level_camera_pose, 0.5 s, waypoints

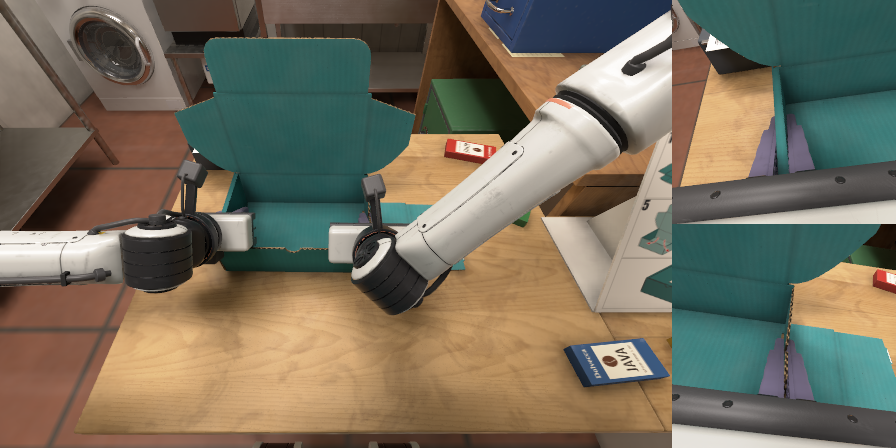R 56 436 355, 1 62 78, 100 0 -1, 2. L -183 435 370, 1 64 77, 100 0 -1, 9. Base. Head 0 52. Camera 457, 0 78 62, 100 0 0
R514609339501562578600500499002 L454609342501564577600500499009 B500500500 E500500

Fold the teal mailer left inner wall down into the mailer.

R514610338499565576600501499030 L454609343500563577600500501008
